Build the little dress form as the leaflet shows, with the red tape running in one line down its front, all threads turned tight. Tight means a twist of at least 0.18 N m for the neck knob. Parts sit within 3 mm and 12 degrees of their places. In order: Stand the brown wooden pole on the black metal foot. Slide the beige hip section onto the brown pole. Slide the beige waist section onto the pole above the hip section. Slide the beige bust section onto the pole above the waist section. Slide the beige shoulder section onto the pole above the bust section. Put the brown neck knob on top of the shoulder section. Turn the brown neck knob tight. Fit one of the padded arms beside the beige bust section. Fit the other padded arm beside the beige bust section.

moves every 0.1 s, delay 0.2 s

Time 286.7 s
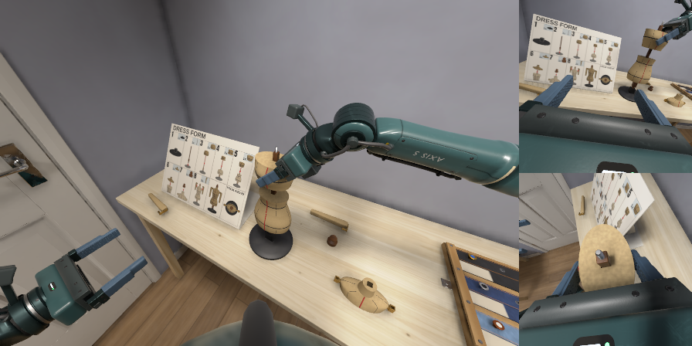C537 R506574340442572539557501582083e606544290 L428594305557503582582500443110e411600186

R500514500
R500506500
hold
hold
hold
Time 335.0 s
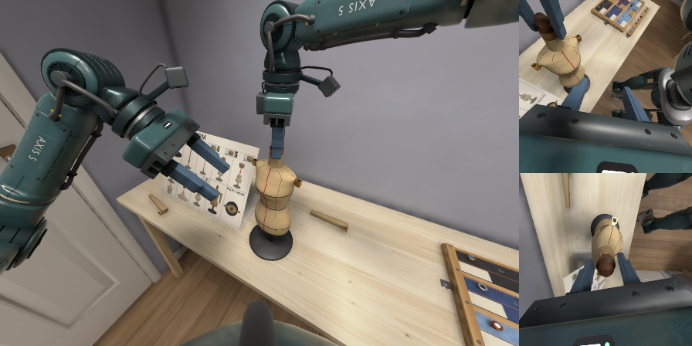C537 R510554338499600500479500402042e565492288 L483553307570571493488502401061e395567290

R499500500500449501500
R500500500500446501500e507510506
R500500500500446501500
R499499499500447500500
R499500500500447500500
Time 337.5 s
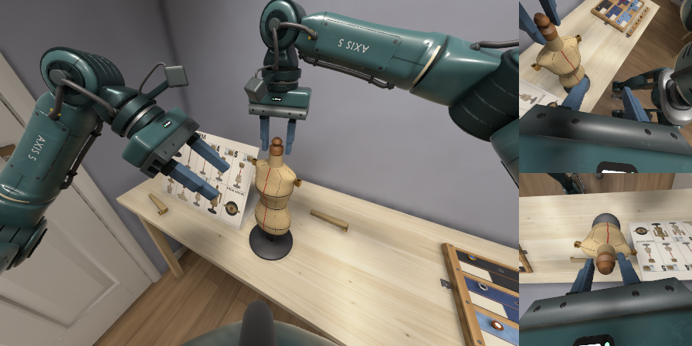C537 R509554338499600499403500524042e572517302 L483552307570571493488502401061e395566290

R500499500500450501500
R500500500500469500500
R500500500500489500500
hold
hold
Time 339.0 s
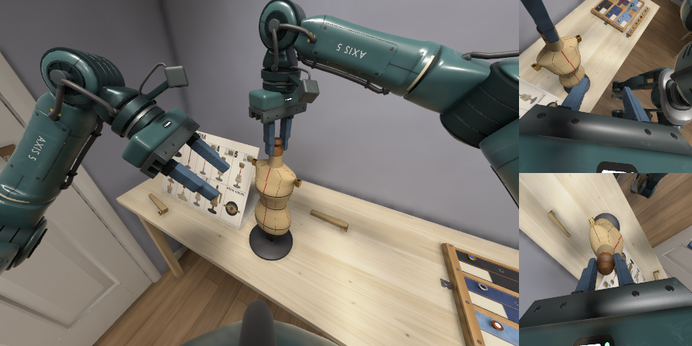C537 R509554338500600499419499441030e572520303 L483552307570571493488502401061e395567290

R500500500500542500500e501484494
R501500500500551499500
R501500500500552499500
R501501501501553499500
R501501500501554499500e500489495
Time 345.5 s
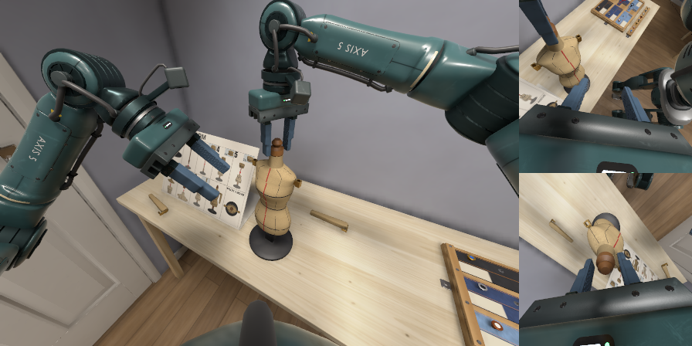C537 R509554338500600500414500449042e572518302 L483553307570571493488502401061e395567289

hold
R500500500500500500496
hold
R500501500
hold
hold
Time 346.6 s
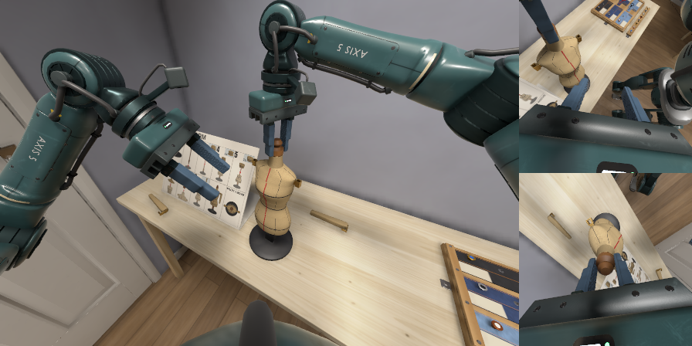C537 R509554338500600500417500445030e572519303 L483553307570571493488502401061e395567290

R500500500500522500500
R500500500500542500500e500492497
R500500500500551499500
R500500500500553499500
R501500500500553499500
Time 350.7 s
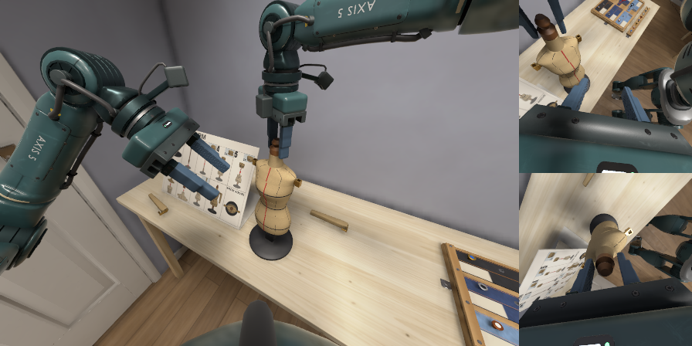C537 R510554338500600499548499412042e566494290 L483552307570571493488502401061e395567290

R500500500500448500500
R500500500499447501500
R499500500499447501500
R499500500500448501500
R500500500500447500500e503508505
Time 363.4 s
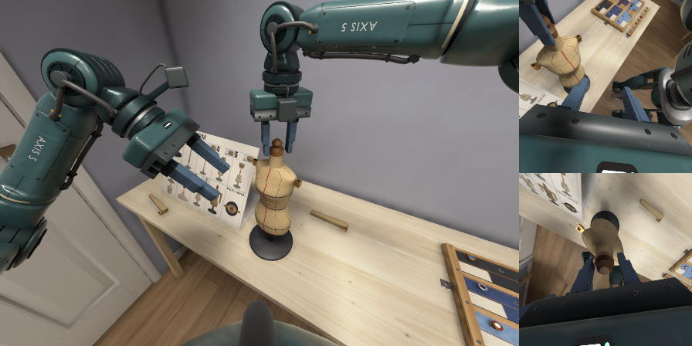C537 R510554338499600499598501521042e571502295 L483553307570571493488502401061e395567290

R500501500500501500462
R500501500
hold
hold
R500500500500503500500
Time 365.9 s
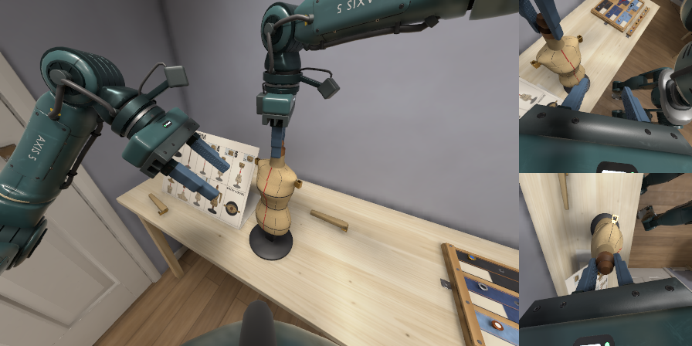C537 R509554338499600500473499404030e562490286 L483552307570571493488502401061e396567290

hold
hold
hold
R501500500500493500500
R501500500500488501500
R500500500500491501500
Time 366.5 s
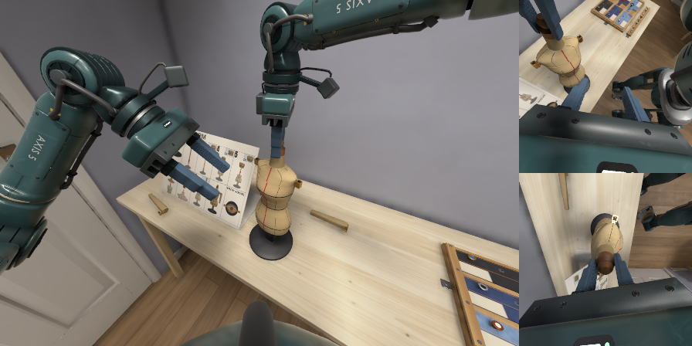C537 R509554338499600500474499403030e562490286 L483552307570571493488502401061e396567290

R499500500500496500512
hold
hold
hold
hold
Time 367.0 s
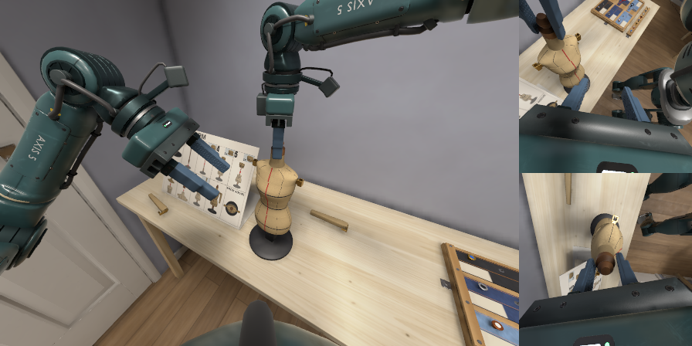C537 R509554338499600500486499401041e563491287 L483552307570571493488502401061e396567290

hold
hold
hold
R500497500500500500511 L498503502501500501496
R501483501 L490518513504501507500
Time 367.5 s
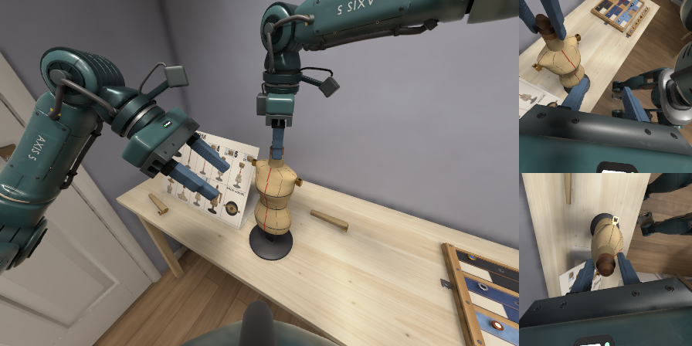C537 R509554338499600500486499401042e563491287 L483552307570571493488502401061e395567290

R502469501500500500510 L480535525507502513496
R507471502502495500500 L475542531509502516500
R513483503504490499500 L474542531509502517496
R519494505505486499500 L474541531510502517500
R523501506506484499500 L472540531510502517496
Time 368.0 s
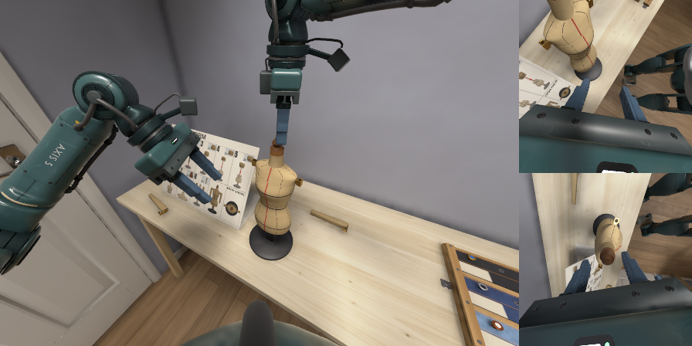C537 R512544339499600502491502400056e564489285 L475567318555583500484511402051e394567288

R523505506507483498500 L470538530508503517500
R523505506507483498497 L469536529507504517500
R523504506506484499500 L468535528507504517500
R524504506506484499500 L466533527507504517500
R523505506507483499500 L465531527507505517500
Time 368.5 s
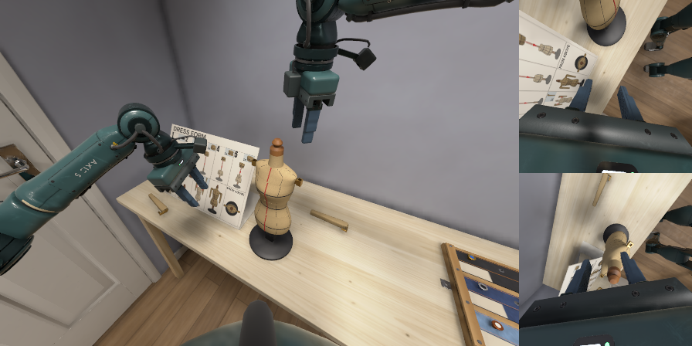C537 R524545342500599514521514403053e575488282 L459587335527596512474519405046e391568286

R523505505507483498500 L465530527507505518500
R523504505506483498500 L464530526506505518500
R523504506506483499497 L463528525506505517500
R522505506506483499500e524508490 L463526523506505517500
R522505506507484499500 L462525523505505518500
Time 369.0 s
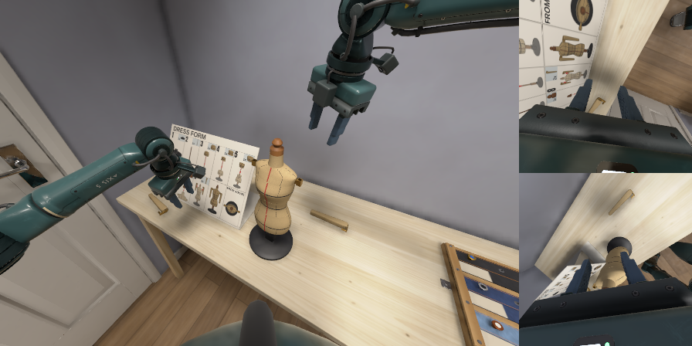C537 R536547345496597525550524417053e589492278 L440604350497597522459519411046e390568285

R522504505507484499500 L461524522504506518500
R522504505507483499500 L462523521504506517500
R522504505506483498500 L462522521504506517500
R522504506506484498500 L462521521504506517500
R522504506507483499500 L461521521504506518500
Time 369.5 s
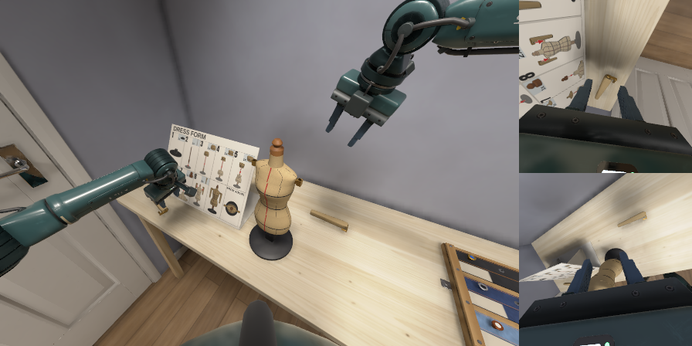C537 R549549348489593536574532440050e603498272 L419618362469589532445511417046e390569284

R522504505507483499497 L464520519504505517500
R521504505507483499500 L479512512503503510500
R521504505506483499500
R521506504506483499500 L500500501
R520509504507484499500 L501500500500500500500
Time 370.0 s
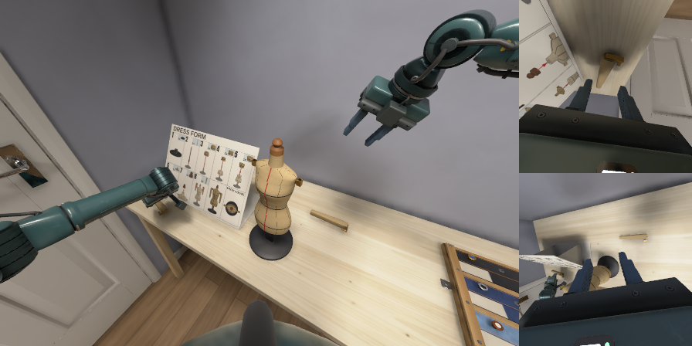C537 R561552350479588542589535471047e614508267 L403627371450577541437500423046e392571285

R518512504507484498500
R516515503507483498500
R514520502507483499500
R513523501507483499500
R512526500507483498500e508515492
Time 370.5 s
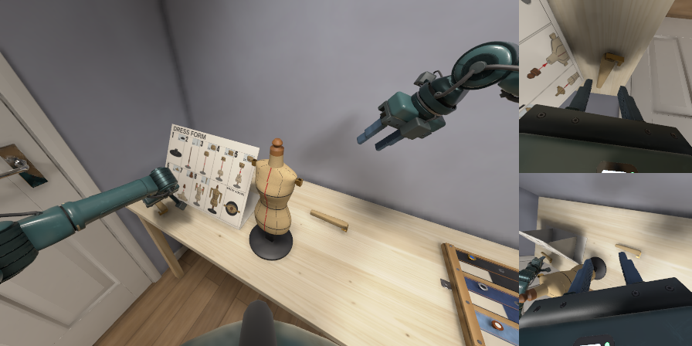C537 R571558352468583545594534504047e622519262 L403627371450577541437500423046e392571285

R511530499508483498500
R508534499508484498500
R507538498507484498500
R506540497507484498500
R505543497508483499500
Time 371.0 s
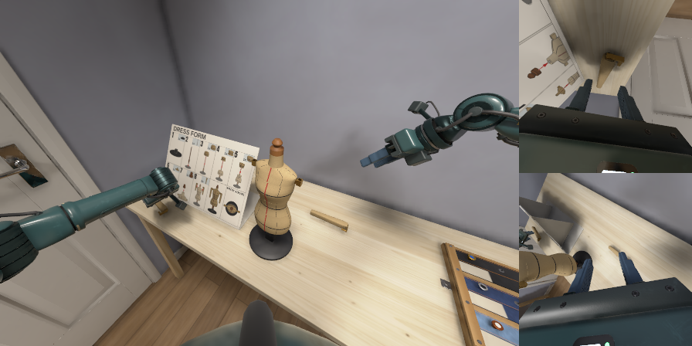C537 R577575352457579545589527537047e627529258 L403626371450577541437500423046e392571285

R504545497508483499500
R504545497508484498500
R504546496508484498500
R504546496508484498500e498514507
R504546496508483498500e497514511
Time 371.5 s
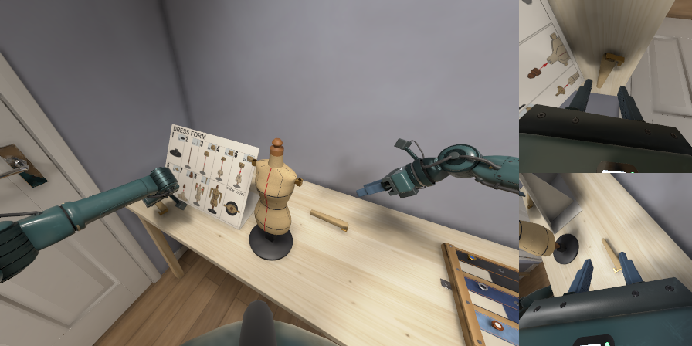C537 R580599351447574541574517565047e628539258 L403626371450577541437500423046e392571285

R504546496508483498500
R504546496508484498500
R504543496508485498500
R502527497505490499500
hold
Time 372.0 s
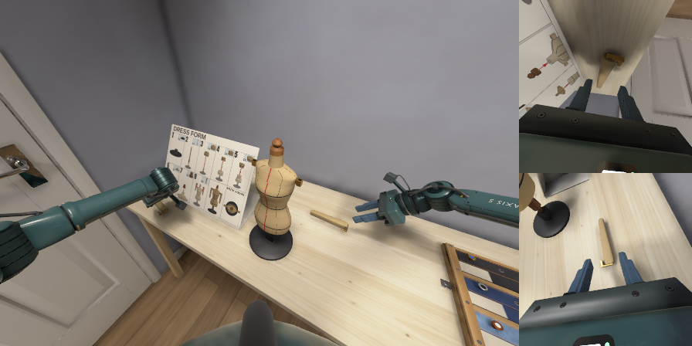C537 R582624348439571534551504586047e626548264 L403627371450577541437500423046e392571285

R500500500
hold
L499501501
L495508506
L490516512
L488520513
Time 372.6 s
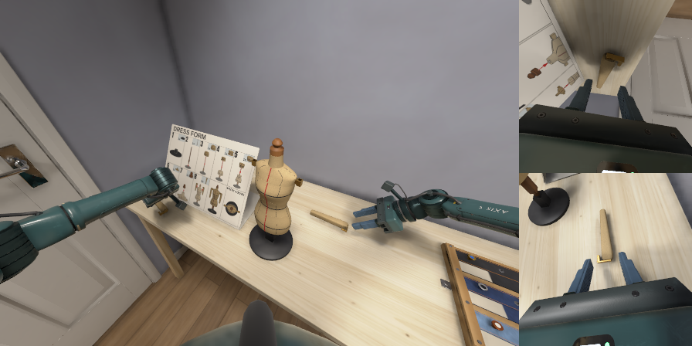C537 R583629348437571532546501589047e625552266 L403627371450577541437500423046e392571285

L487519512
L487518510
L488516509
L493511505
hold
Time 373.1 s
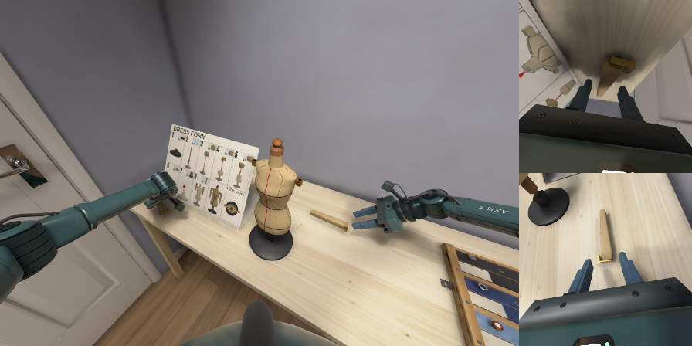C537 R583629348437571532546501589047e625552266 L397636378450577540437500422046e397574288

L500500500
hold
hold
L500502500
L500504500
L500506500
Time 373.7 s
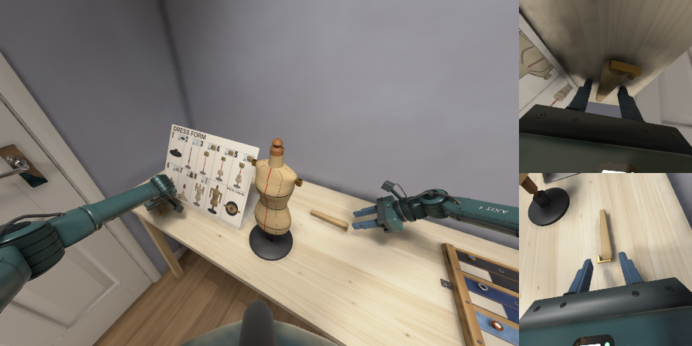C537 R583629348437571532546501589047e625552266 L395639379450577541437500423046e399575288

L500500500
hold
hold
hold
hold
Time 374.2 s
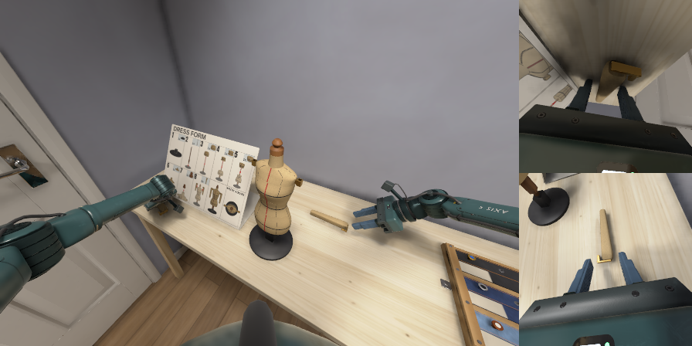C537 R583629348437571532546501589047e625552266 L395639379450577541437500423046e399575288

hold
L500499500
L500498501500500500493
hold
L500499500500500500493
hold
L500500500500500500493
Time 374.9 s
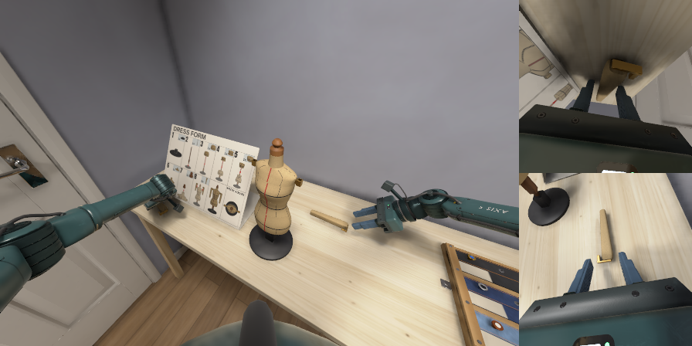C537 R583629348437571532546501589047e625552266 L395639379450577541437500423039e399575289

hold
L500500500500500500493
hold
L500500500500500500493
hold
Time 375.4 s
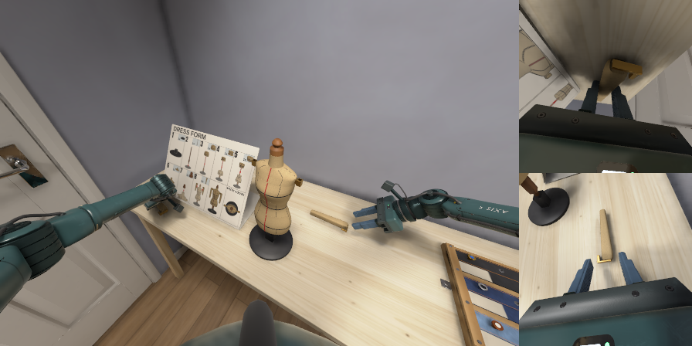C537 R583629348437571532546501589047e625552266 L395639379450577541437500423023e399575289

hold
L500500500500500500493
hold
hold
L500485500
L502472499
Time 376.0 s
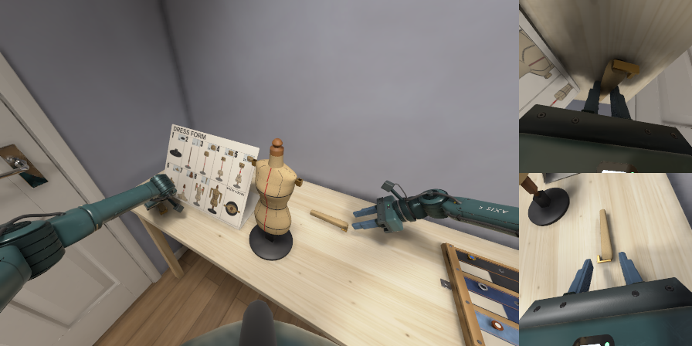C537 R583629348437571532546501589047e625552266 L395639379450577541437500423019e399575289

L506469497501498497500
L513474495501495493500
L519481493501492489500
L525485491501490487500
L526487489502489486500
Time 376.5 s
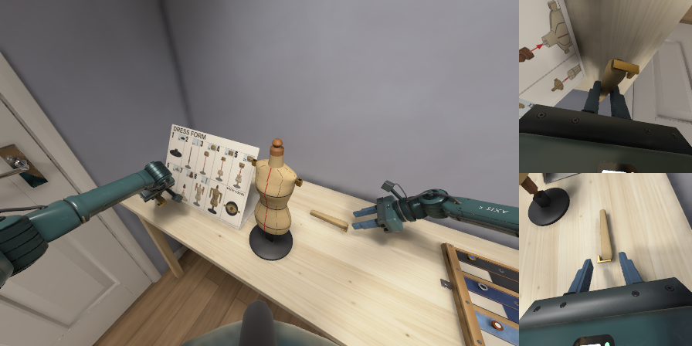C537 R583629348437571532546501589047e625552266 L399626377454580539441505420018e395570288

L527487489502489485500
L527488489502489485500
L528488489501490486500
L528487489501490486500
L528487490502489486500
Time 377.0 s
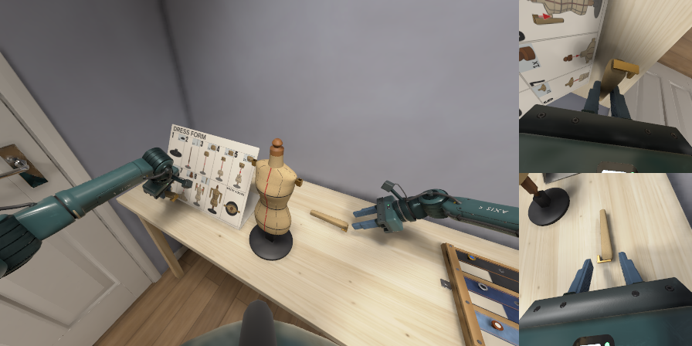C537 R583629348437571532546501589047e625552266 L413619372470589535461522410018e393569287

L528487490502489485500
L528487490502489485500
L527487490502489486500
L528486490502490486500
L528486490502490485500
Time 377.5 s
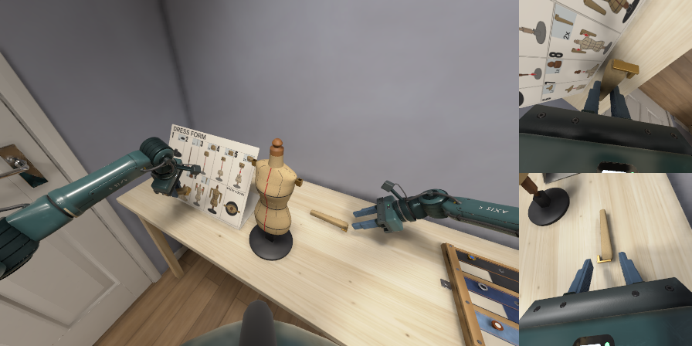C537 R583629348437571532546501589047e625552266 L428611366488594533488532406018e392570286

L528486490502489485500
L527486491502489486500
L528486491502490486500e503509498
L528486491502490486500
L528486490501489485500
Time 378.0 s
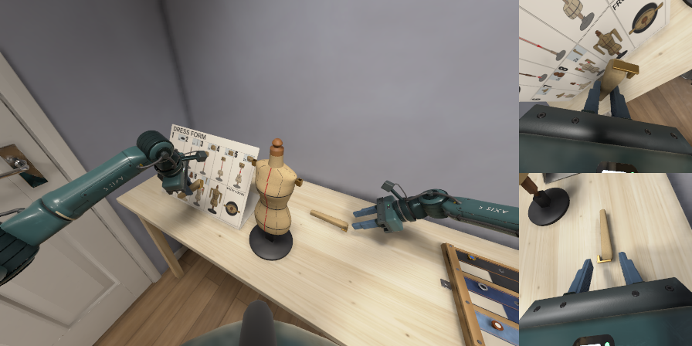C537 R583629348437571532546501589047e625552266 L443604360506593536515535408018e392572285

L528485490502489485500
L527485491502490486500
L527484491502490486500
L528485491502489485500
L528485491502489485500
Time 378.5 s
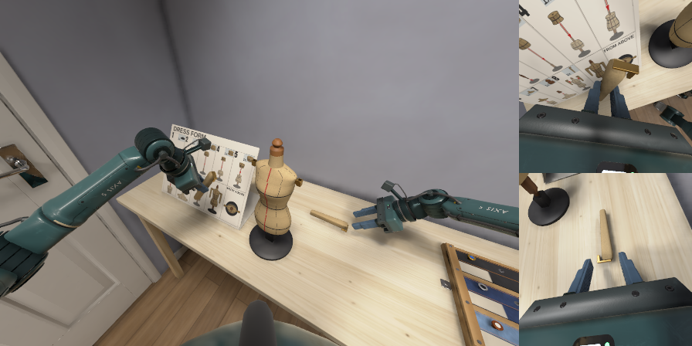C537 R583629348437571532546501589047e625552266 L458596355524588542542530414018e394576284

L527485491502490486500
L526485492502490486500
L527484492502489485500
L527484491502489486500
L527484491502489486500
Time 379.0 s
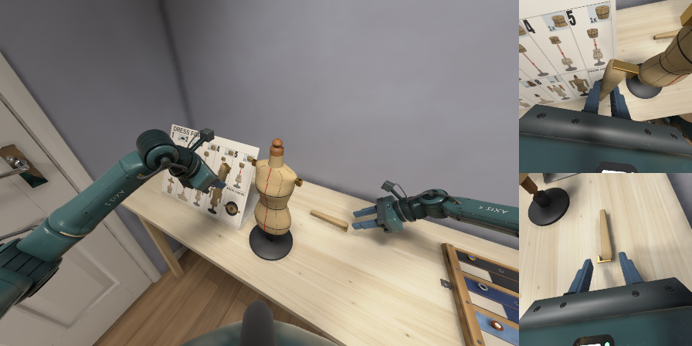C537 R583629348437571532546501589047e625552266 L473587350538577551565518426018e397581284

L526484491502489485500
L524486492502491486500
L515491495501494492500
hold
L500500500500500500500
